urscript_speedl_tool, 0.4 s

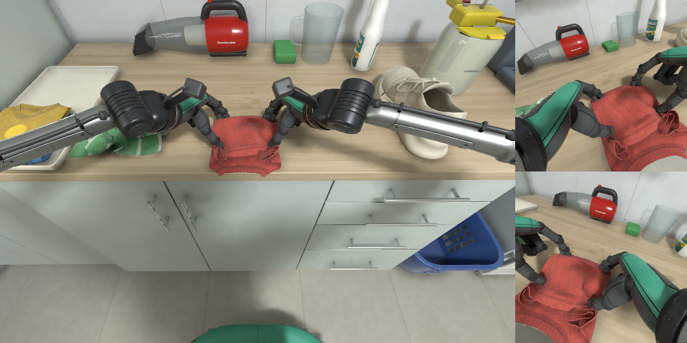R 32 387 414, -45 89 7, -4 -10 99, 67, tips 16 9 126, 23 92 127, 7 90 125, -10 40 64, -21 39 58. L -84 386 411, 46 88 9, -3 11 -99, 64, tips 16 -10 126, 23 -90 127, 6 -87 125, -10 -41 64, -21 -39 58. Base. Head 0 46. Camera 1295, 0 80 61, 100 0 0

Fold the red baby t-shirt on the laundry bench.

speedl(in_tool([-0.004, 0.001, 0.008, 0.13, 0.01, 0.07]), a=5) # right
rq_move(134) # right
set_thumb([0.001, 0.004, -0.002]) # right
set_index([0.001, -0.017, -0.003]) # right
set_middle([0.000, -0.018, 0.000]) # right
set_ring([0.000, -0.001, -0.010]) # right
set_little([0.002, 0.001, -0.006]) # right
speedl(in_tool([-0.004, 0.000, 0.008, -0.15, -0.01, -0.07]), a=5) # left
rq_move(114) # left
set_thumb([-0.001, 0.005, -0.004]) # left
set_index([0.002, 0.011, -0.004]) # left
set_middle([0.000, 0.011, 0.000]) # left
set_ring([0.000, 0.000, -0.010]) # left
set_little([0.001, 0.000, -0.009]) # left
set_base([0.000, 0.000, 0.000])
set_head([0.00, 0.00])
